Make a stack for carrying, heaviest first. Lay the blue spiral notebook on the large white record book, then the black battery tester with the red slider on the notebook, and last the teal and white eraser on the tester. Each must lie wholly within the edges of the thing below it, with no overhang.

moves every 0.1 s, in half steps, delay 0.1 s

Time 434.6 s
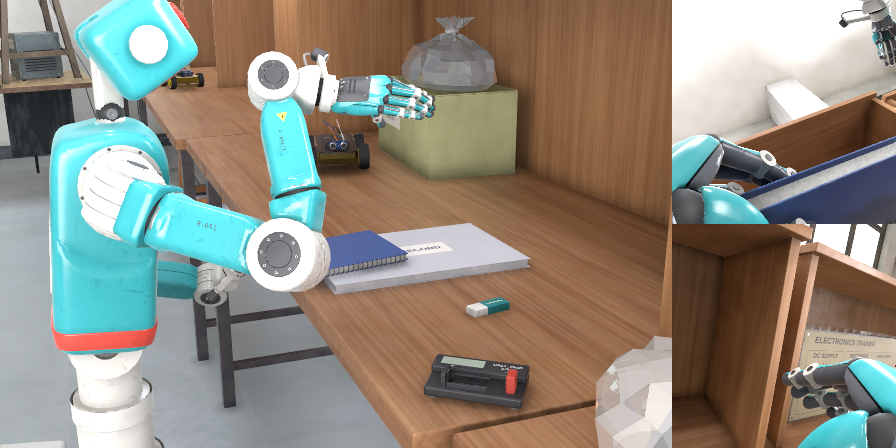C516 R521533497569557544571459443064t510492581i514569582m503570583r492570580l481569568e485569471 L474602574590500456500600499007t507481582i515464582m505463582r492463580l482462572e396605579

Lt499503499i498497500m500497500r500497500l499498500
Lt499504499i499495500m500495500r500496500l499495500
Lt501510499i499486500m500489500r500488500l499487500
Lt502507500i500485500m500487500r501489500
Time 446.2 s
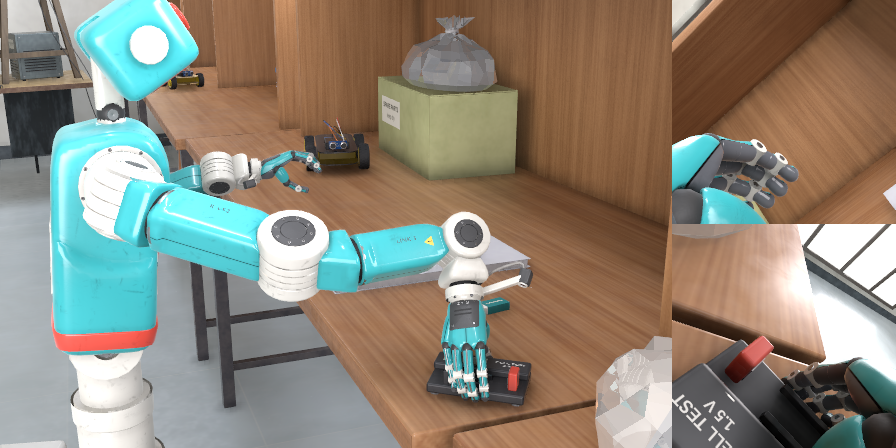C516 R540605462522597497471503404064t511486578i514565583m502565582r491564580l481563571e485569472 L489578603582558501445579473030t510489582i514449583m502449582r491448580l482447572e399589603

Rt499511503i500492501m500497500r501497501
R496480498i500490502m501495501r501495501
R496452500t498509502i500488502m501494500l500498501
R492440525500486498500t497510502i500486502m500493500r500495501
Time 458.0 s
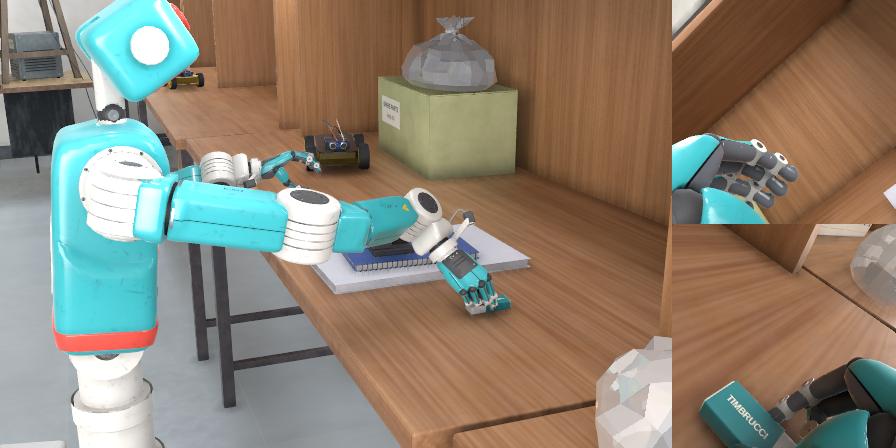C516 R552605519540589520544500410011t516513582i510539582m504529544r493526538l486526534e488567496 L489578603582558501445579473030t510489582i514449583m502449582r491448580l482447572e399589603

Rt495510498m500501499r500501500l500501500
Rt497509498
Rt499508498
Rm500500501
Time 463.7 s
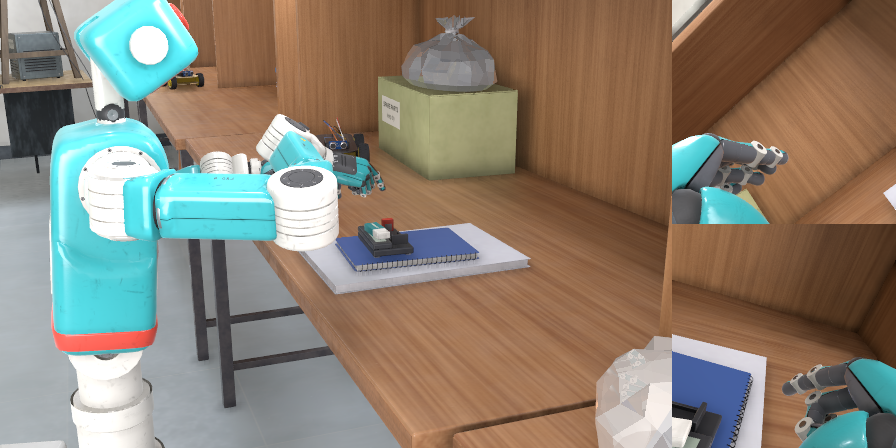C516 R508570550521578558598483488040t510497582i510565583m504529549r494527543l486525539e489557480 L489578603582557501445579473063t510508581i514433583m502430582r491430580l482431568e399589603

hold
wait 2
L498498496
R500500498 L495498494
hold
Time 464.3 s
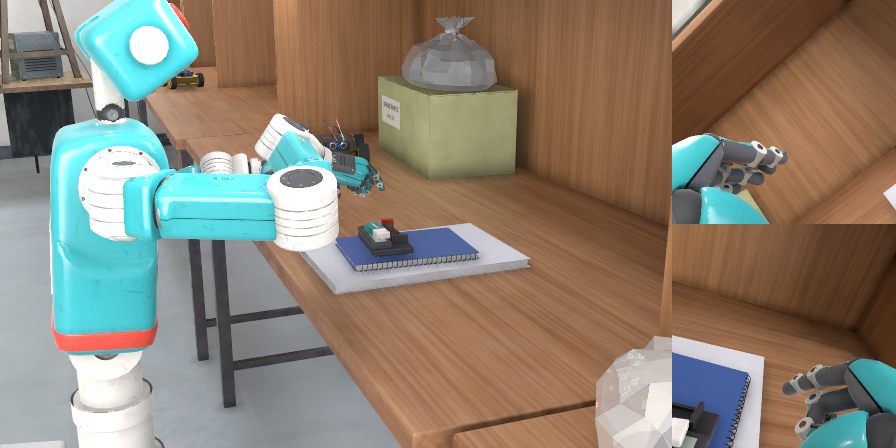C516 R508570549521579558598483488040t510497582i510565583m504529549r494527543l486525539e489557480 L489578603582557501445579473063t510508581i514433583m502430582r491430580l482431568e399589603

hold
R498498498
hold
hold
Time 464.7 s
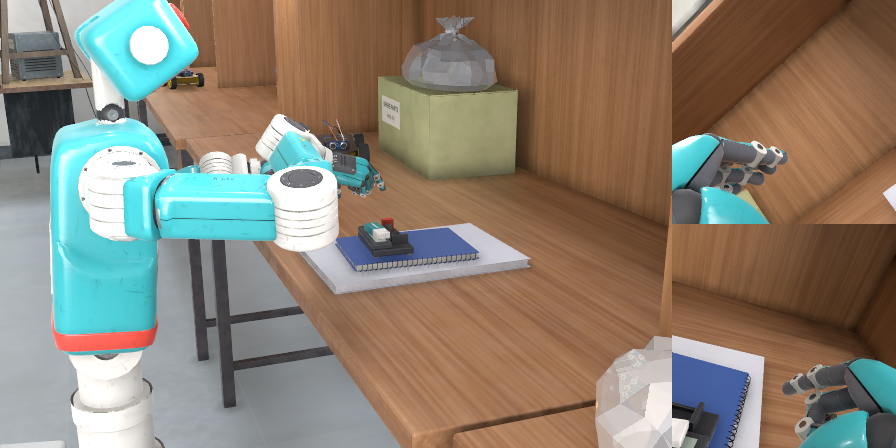C516 R508570550521579558598483488040t510497582i510565583m504529549r494527543l486525539e489557480 L488578602582558501445579473063t510508581i514433583m502430582r491430580l482431568e399590603

hold
hold
hold
hold
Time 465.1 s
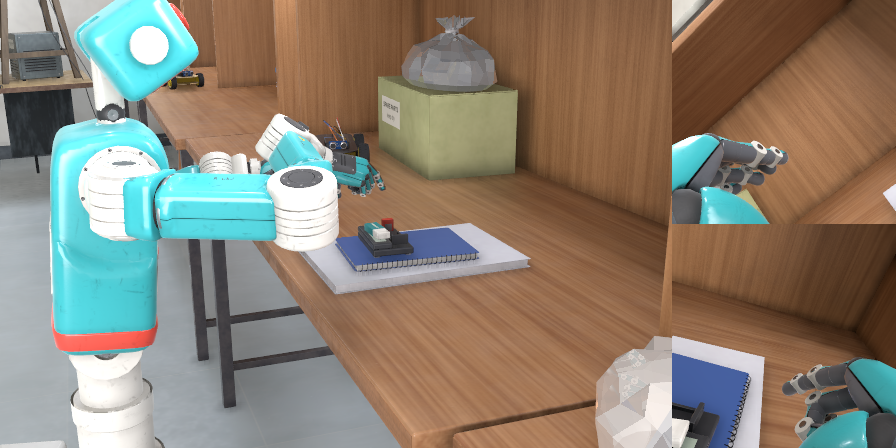C516 R508570550521579558598483488040t510497582i510565583m504529549r494527543l486525539e489557480 L488578602582557501445579473063t510508581i514433583m502430582r491430580l482431568e399590603

done
